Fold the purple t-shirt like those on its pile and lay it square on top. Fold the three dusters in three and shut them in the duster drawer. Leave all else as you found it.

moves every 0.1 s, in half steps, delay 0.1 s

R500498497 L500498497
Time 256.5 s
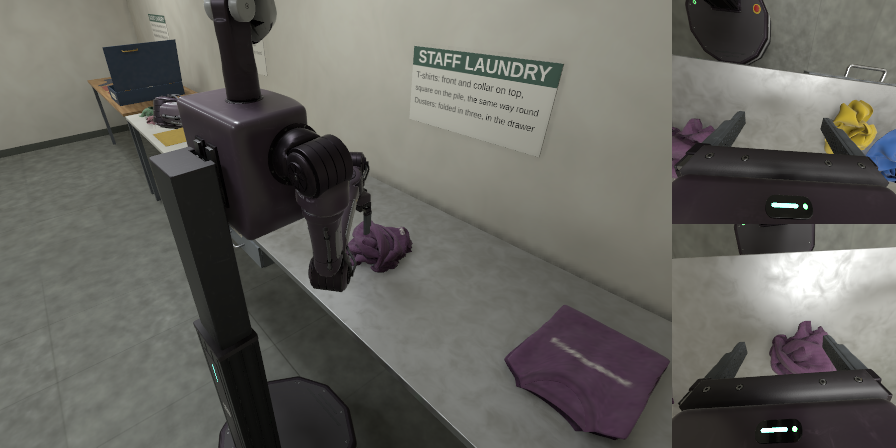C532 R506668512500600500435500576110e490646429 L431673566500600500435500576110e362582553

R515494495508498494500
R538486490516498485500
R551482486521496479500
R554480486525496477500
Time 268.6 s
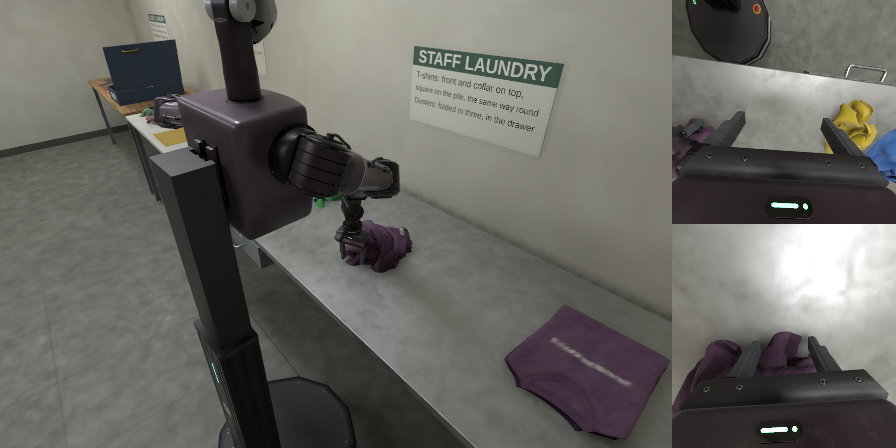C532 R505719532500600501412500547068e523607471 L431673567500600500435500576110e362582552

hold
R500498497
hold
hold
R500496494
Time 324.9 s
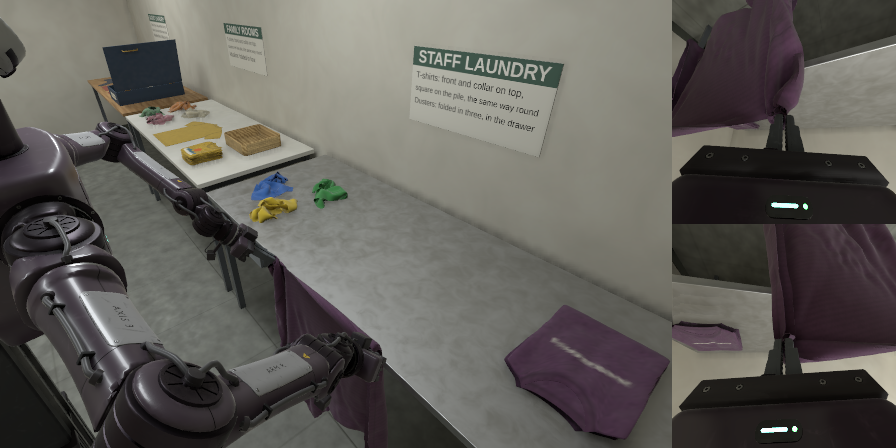C532 R513673389540571558418500557004e461576294 L446673477570570511484500599004e337589506

B520499500
B524499500
B528500500
B532500499
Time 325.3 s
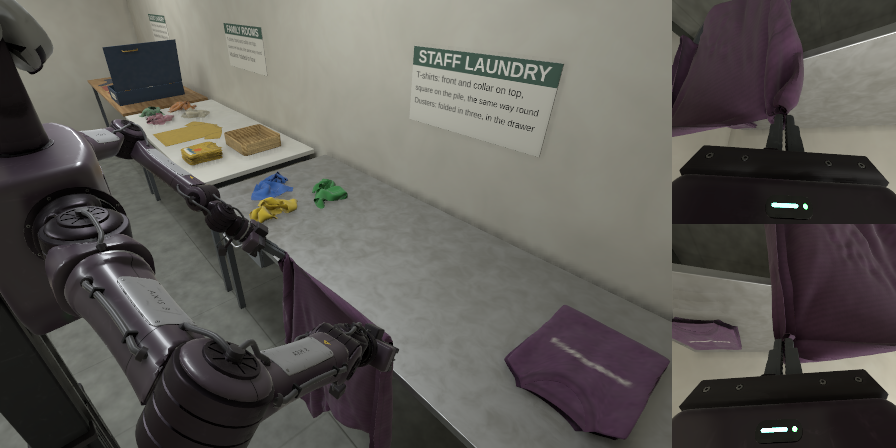C532 R521673395540571558418500557004e468576299 L453673483570571511484501599004e344589511

B536499499
B540499500
B543499500
B545499499
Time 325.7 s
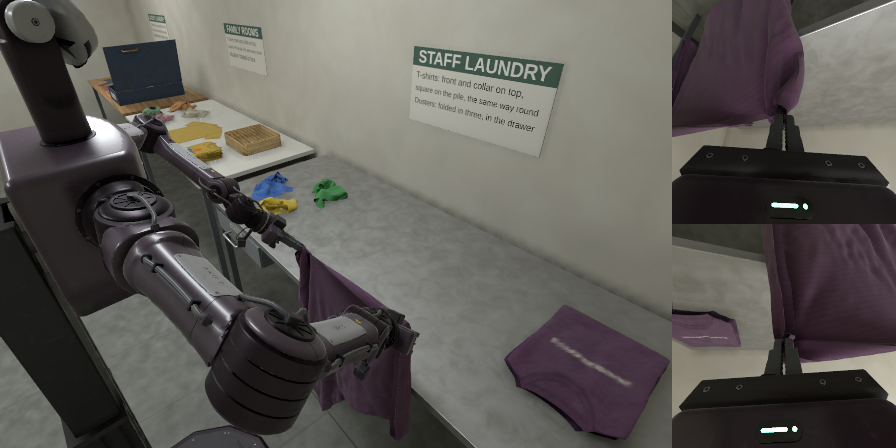C532 R533673405540571558418500557004e480576309 L466673493570570511484500599004e356589521

B547499499
B550499500
B552499500
B553499500
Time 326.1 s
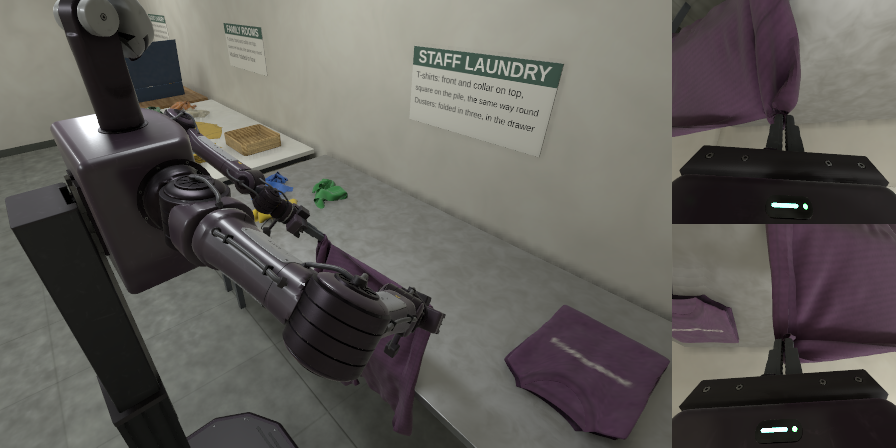C532 R550673418540571558418500558004e496576322 L483673507570570511484500599004e372589534

B553499499
B553499499
B554499500
B554499500
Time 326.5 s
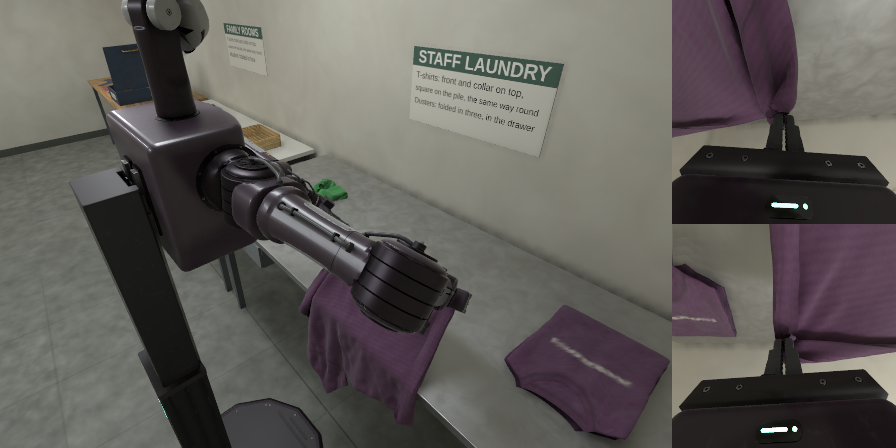C532 R568673433540571558418500558004e514576336 L501673521570571511484501599004e391589549

B553499499
B551499499
B549499500
B548499500
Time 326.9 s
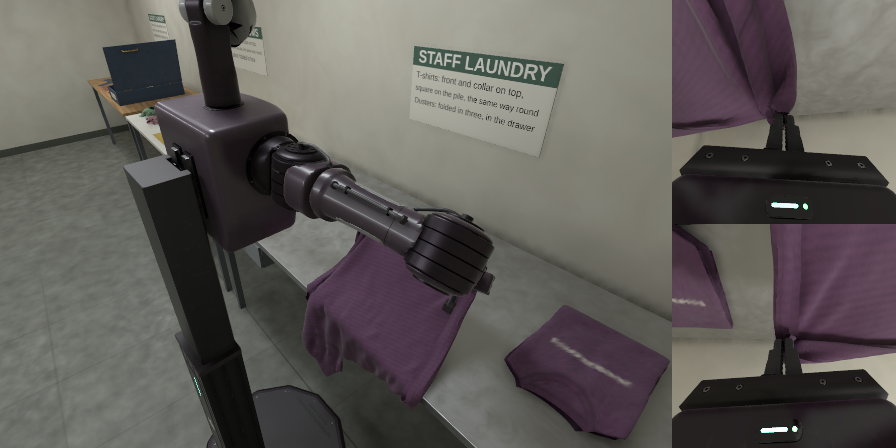C532 R589673449541571558418500558004e536576354 L522673538570571511484501599004e413589567

B546499500
B543499499
B539500499
B536500500
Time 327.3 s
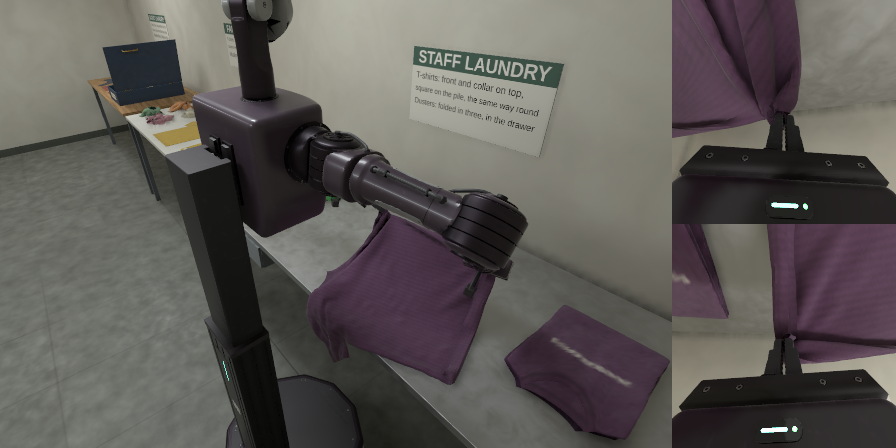C532 R602673460541571558419500558004e547576363 L535673548570571511484501599004e425589576

B532499500
B528499500
B524500500
B520500500
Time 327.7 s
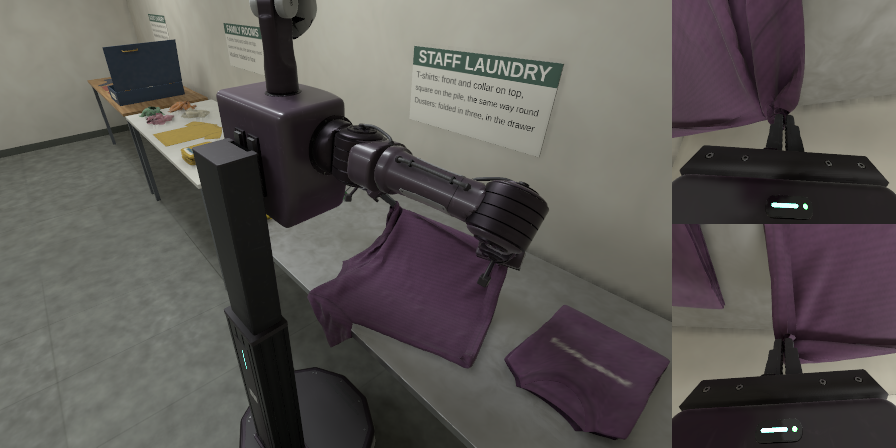C532 R612673468541571558419500558004e558576372 L545673557570571511484501599004e436589586

B516500500
B511500500
B506500500
hold
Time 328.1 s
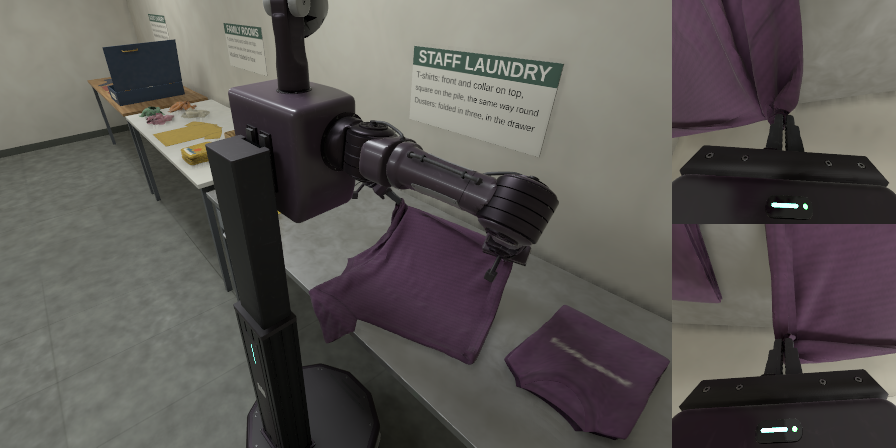C532 R617673472541571558419500558004e564576377 L550673561570571511484501599004e442589590

hold
hold
hold
hold
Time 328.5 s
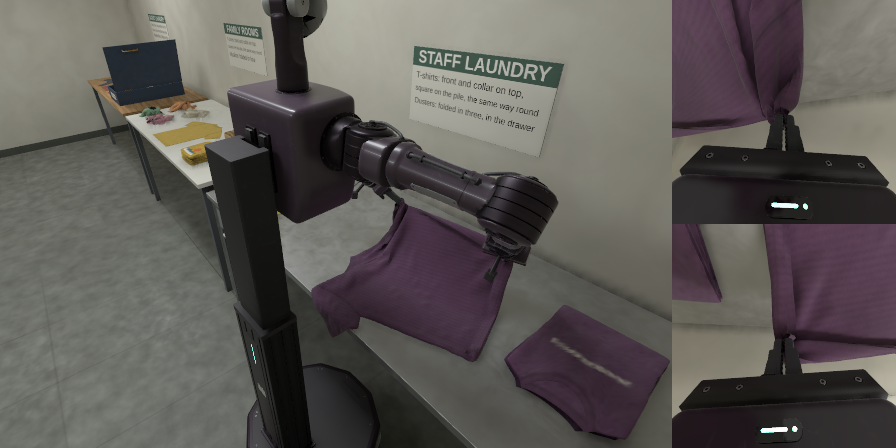C532 R617673472541571558419500558004e564576377 L550673560570570511484500599004e442589590

L499500502
hold
hold
hold
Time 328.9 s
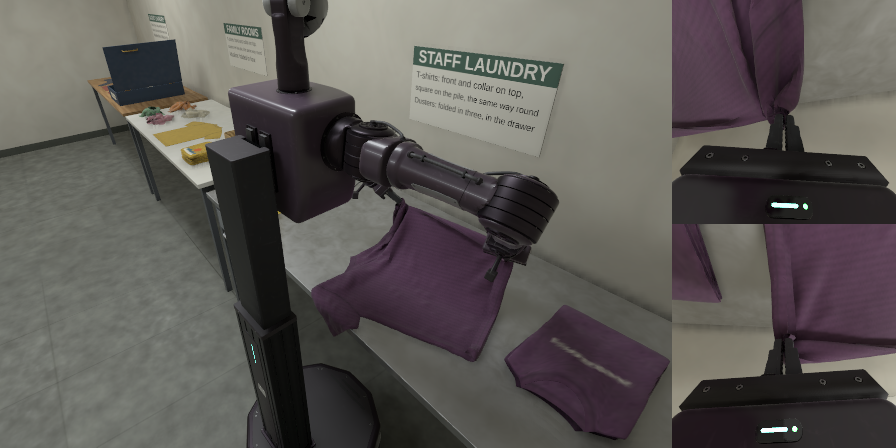C532 R617673472541571558419500558004e564576378 L550673561570571511484501599004e442589590

hold
hold
hold
hold
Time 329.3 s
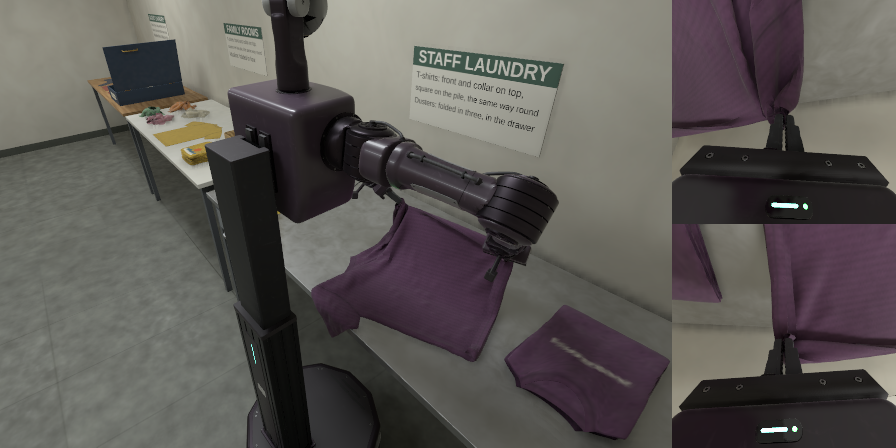C532 R617673472541571558419500558004e564576377 L550673561570570511484500599004e442589590

R513520519500502500500 L508520515500496500500
R529542540499506502500 L519542530500494503500
R536550550496506502500 L526552538499494504500
R536550550496506502500 L526552538499494504500
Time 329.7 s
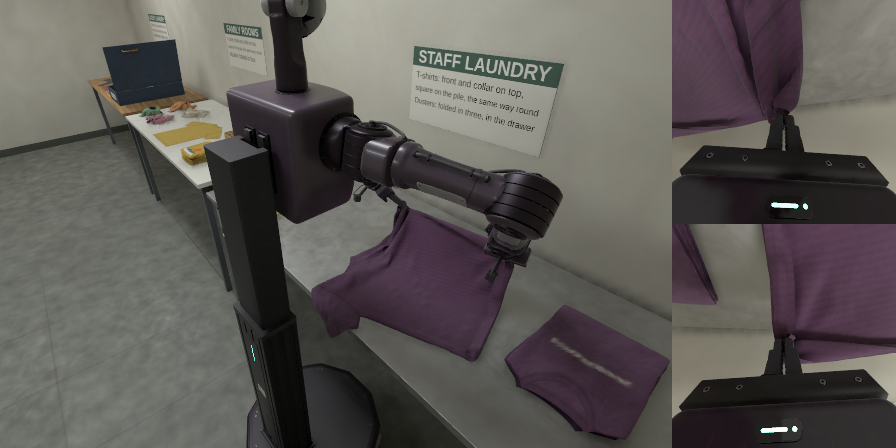C532 R621679478541572556420499560004e570578384 L553679564569571512482500598004e445591590

R535548548497506500500 L522552535500492503500e540518490
R533546544497508500500 L519550533500492503500e543520487
R533546544497508500500 L519546533500494503500
R533546544497506500500 L522548532499494504500
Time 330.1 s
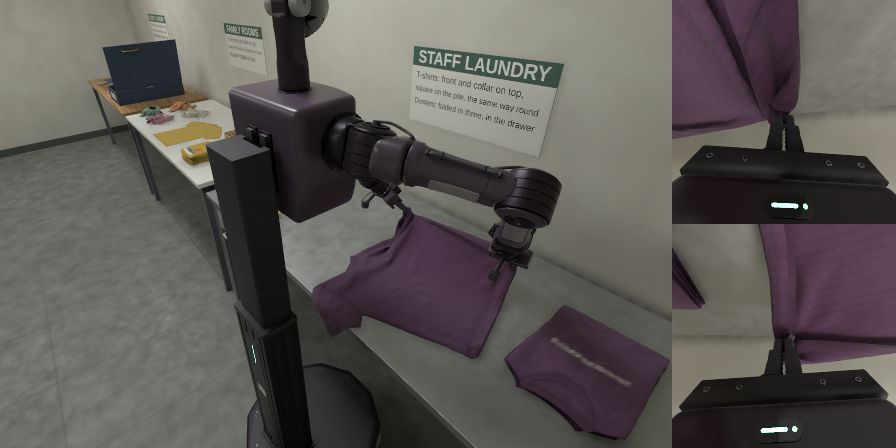C532 R631692490543574552423500564004e581586404 L560692573566574515477500597004e455597586

R531546540497506503500 L522548530500492503500
R528544535499506502500e510534572 L521546528500492503500
R528542532497506500500 L520542525499494502500
R529540530497506500500 L519542524499494502500
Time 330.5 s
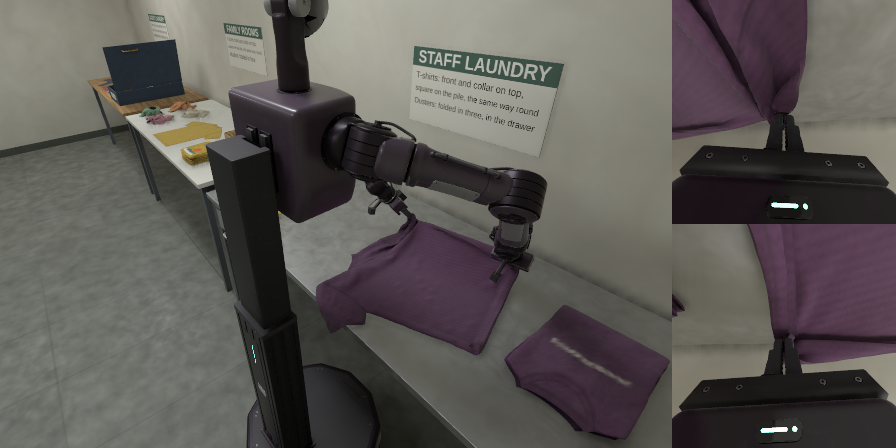C532 R638702497544575550425500566004e583591415 L565702579564575518473500596004e460602583

R528542529499508502500 L519542524500494503500
R526542531499508502500 L519544524500494503500e546526465
R529542530497506500500 L519544524500494503500
R528538529497506500500 L517540523502494501500
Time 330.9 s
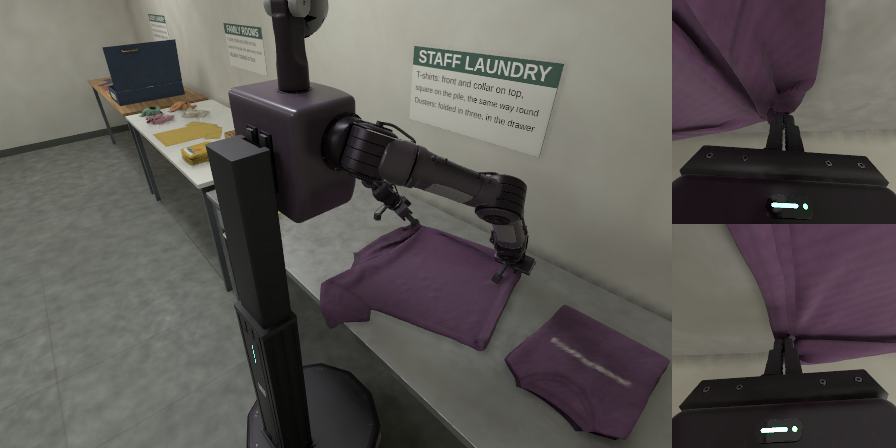C532 R645712504545576547428499570004e581601429 L570712584562576520469500595004e468608577

R514522517 L508522515500494500500
R502504504
hold
hold
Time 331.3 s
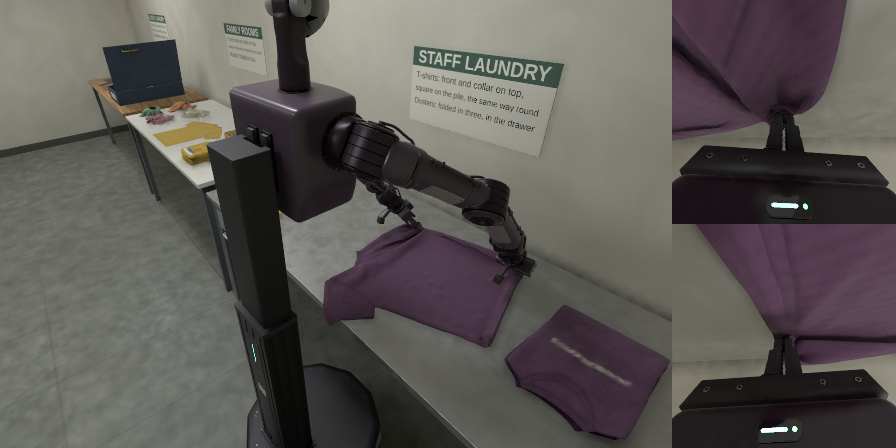C532 R648716507545577545430500571004e578607439 L573716586561577521467501594004e473612572

L497498500
hold
hold
hold
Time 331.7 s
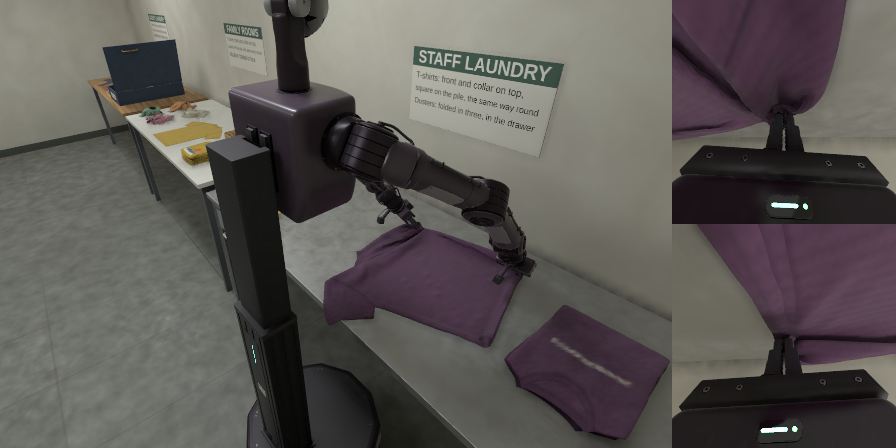C532 R648716507545577545430500571004e578608439 L573716586561576521467500594004e473612572

R497496497500500500540 L496498499500500500540
R497494497500500500540 L496498499502500501540
R498496499500500500540 L497498500502500501540
R497496500501502498540 L497498500500500500540
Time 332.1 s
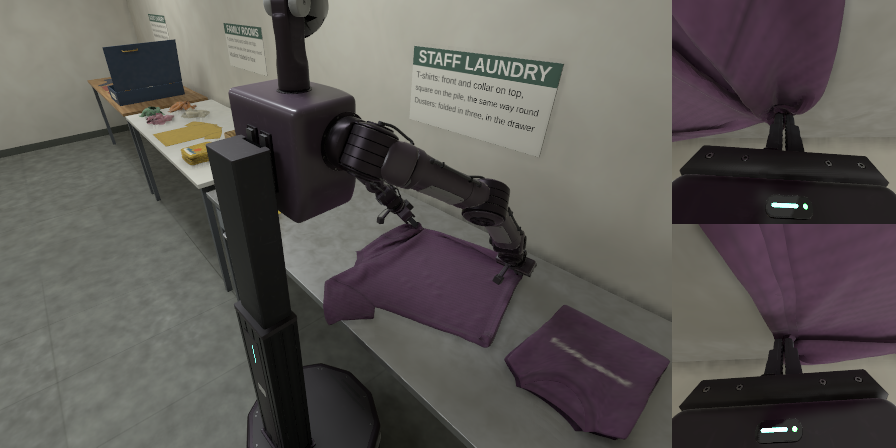C532 R648716507545577545429500571004e578607439 L573716586560577521467500594006e473612572

R496498499501502498540 L497498500498500499536
R496498499500500500531
hold
hold
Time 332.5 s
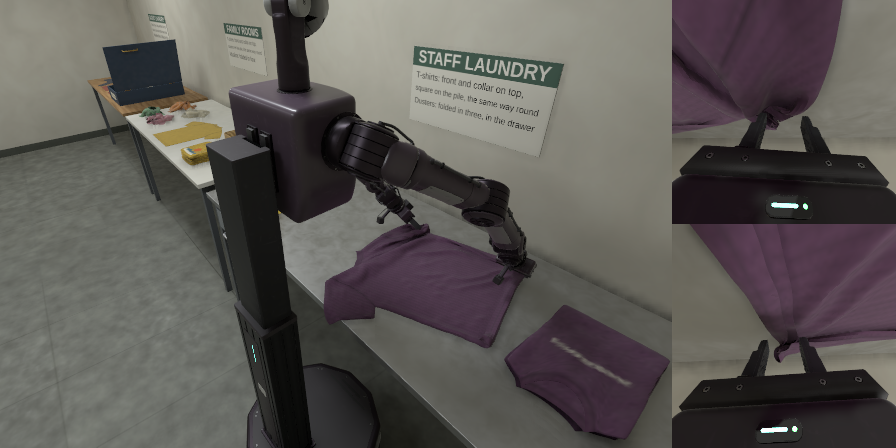C532 R648716507546577545430500571044e578608439 L573716587561577521467500594049e473612572

hold
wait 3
R496488499500500500517 L497490497500500500517
R491466495 L494468495
R489446491 L490448494
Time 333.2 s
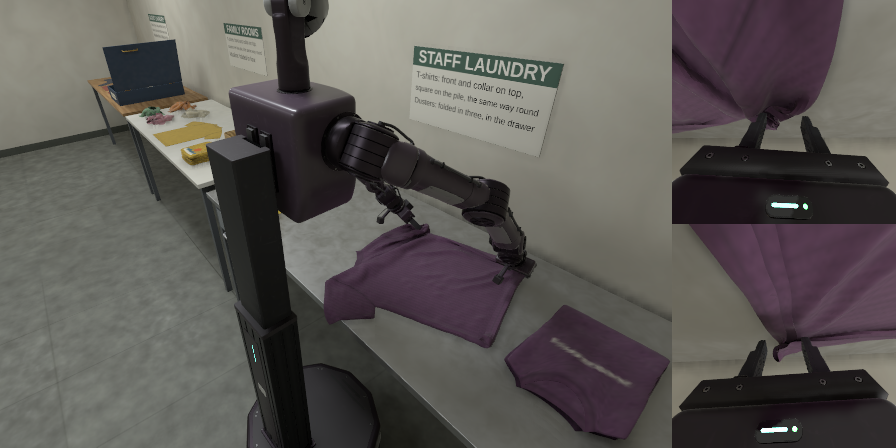C532 R648716507545577545430500571049e578607438 L573716586561577521467500594049e472611572

R489440491e523452470 L488440492e484466528
R481440489499500502540 L481442491500500503540e484464528
R459436478493500505540 L461440493498498509540e470460532
R438434468491500508530 L443440493495498512530e457458534
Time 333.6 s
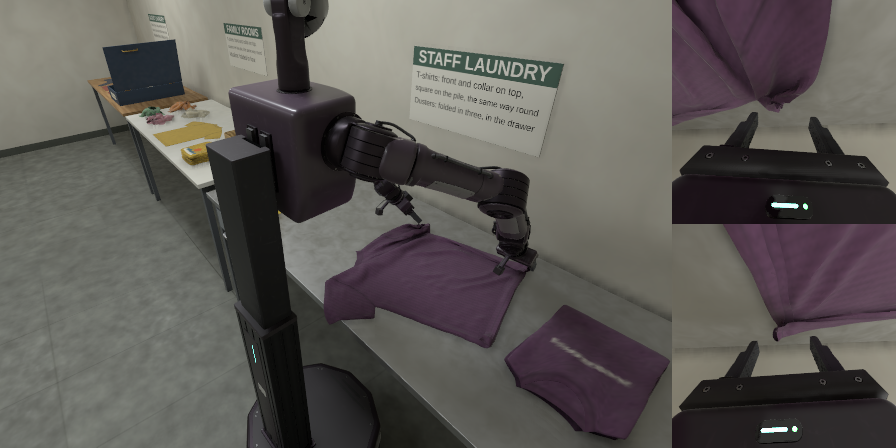C532 R645704505545577545430500571081e583596429 L570704585560577521467500594080e467604579

R431430464489500509500 L434438491494498513500e457456532
R429432463490500512500 L433438489493498515500
R431432464490500512500 L435438489493498515500
R431434464488500511500 L434440491494496516500
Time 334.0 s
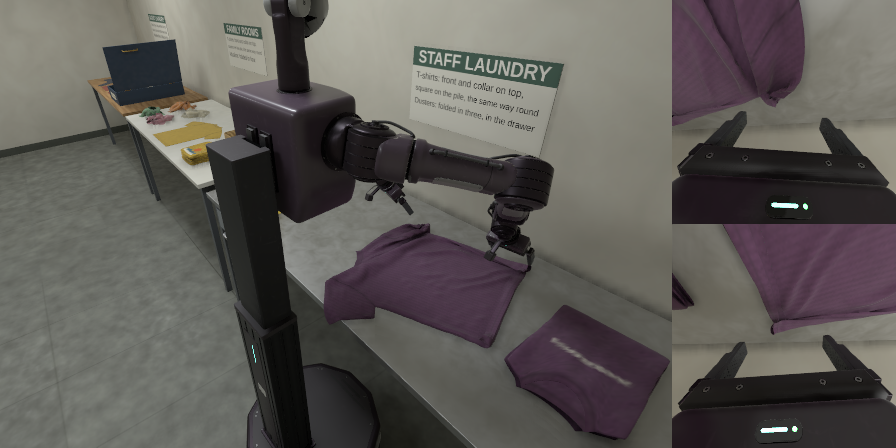C532 R631689498540583539430500572110e584584414 L557690583552583519465500594106e456594587

R431434464488500511500 L436440492494496516500
R431432464490500512500e490466460 L434440491494498516500
R431432464490500512500 L433438489494498516500
R431432464488500511500 L434438491494496516500e475462508
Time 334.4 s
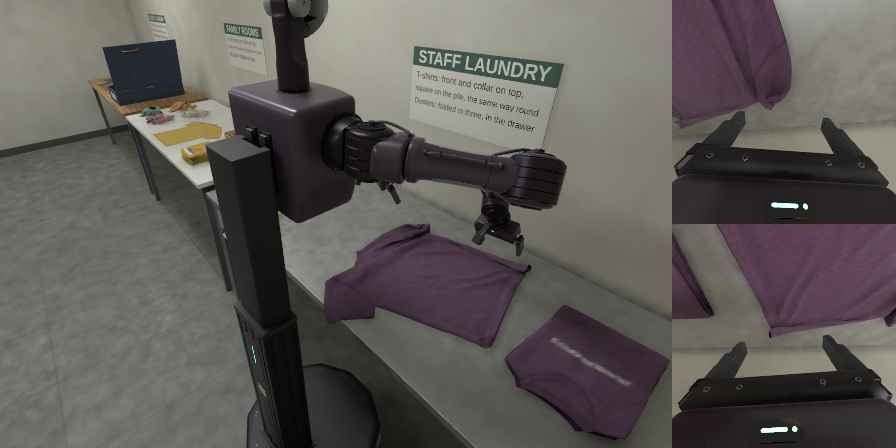C532 R616675490533589532430500571110e581576402 L543677581542589517463500593110e447586591

R430434461488500511500 L434440491493496518500e479462506
R432432463488500511500 L434438491491498516500e473464503
R432434463488500511500 L434438491493498515500
R429432463488500511500 L433440489494496516500
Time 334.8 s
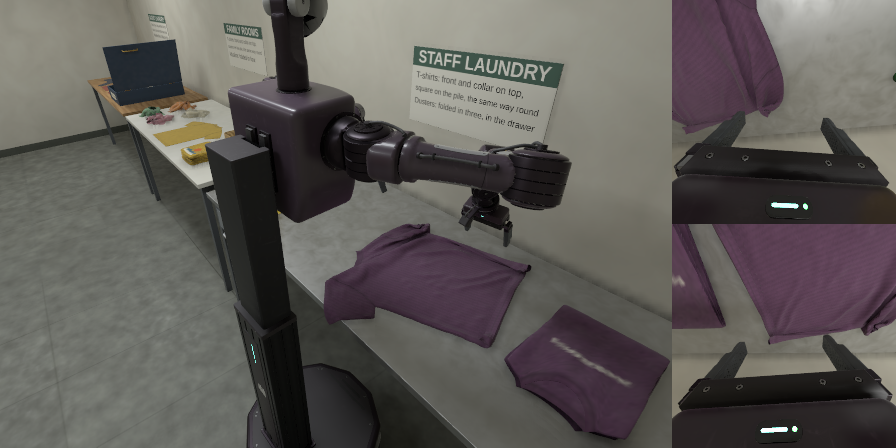C532 R601660483526593525430500571110e577571394 L529664579531594513461500592110e439578592

R429432463488500511500 L434438488493496518500
R439442466489502509500e499492502 L443446490494498516500e483468498
R464468480493502508500e499488502 L467468495
hold
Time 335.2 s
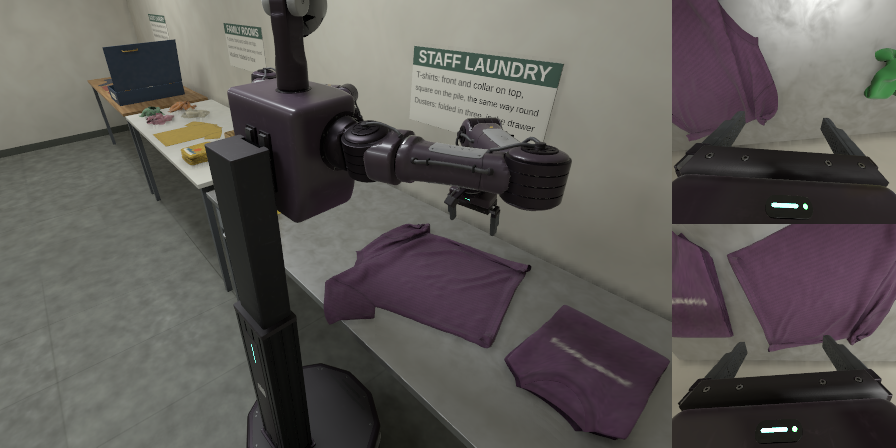C532 R587646475519596518430501571110e575569390 L516651577520597510459499591110e433572592

Le507498501
R500498500
hold
hold
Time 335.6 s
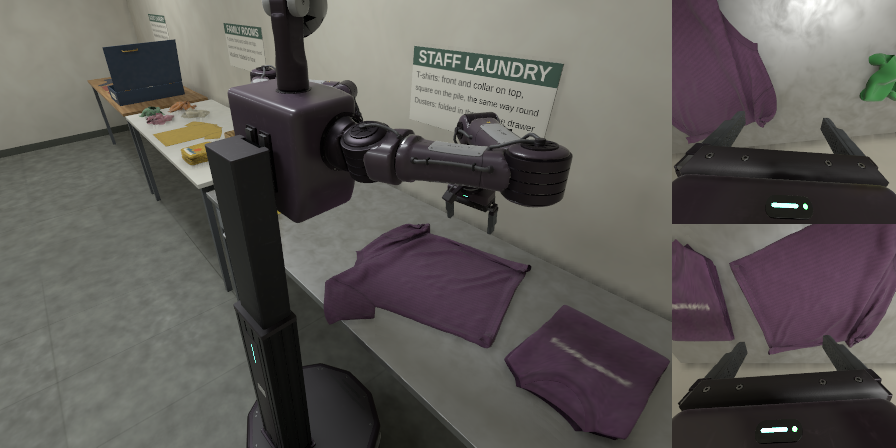C532 R586645475517597517430500572110e575567390 L515650577519598509459499591110e433571592

L494498498
L495498496
R497498500
hold
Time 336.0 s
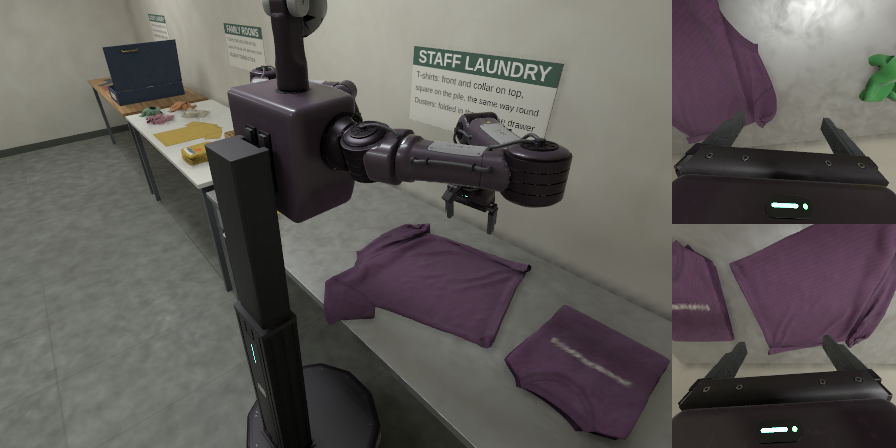C532 R585645474517597517430500572110e575567390 L514650577519598509459499591110e432571592

L498498499
hold
R496498499500498500460 L498498499500500500460
R472512505500492500460 L504512498500498500460
